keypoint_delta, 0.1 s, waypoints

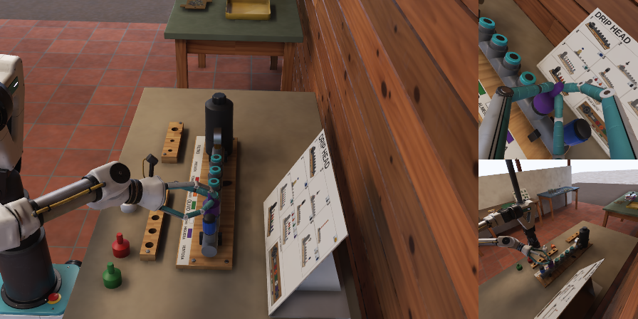R -58 877 1108, 82 39 42, 48 -7 -87, 13, tips 0 -14 201, 9 8 201, -10 7 200. Base. Camera 1024, 1 56 83, 100 -2 0

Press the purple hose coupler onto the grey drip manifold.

R500511500498500504503500496t500528489i495478494m503480495 B500500500
